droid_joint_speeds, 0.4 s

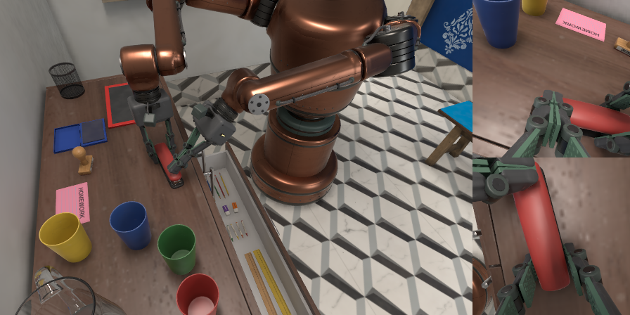R joints 119 62 -103 78 116 -74 -18, 788 -290 824, 7 9 -99, 79 -62 0, 37. L joints 121 24 -102 54 -75 34 -160, 841 -209 862, 57 -46 -68, -63 -78 0, 0. Torso joints 165. Camera 1229 110 1427, -63 -25 -74, -39 92 3

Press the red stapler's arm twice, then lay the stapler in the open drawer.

[0.01, 0.01, 0.00, 0.02, 0.00, 0.00, 0.01, 1.00, 0.13, 0.06, 0.10, -0.02, 0.08, 0.18, -0.09, 1.00, 0.000]
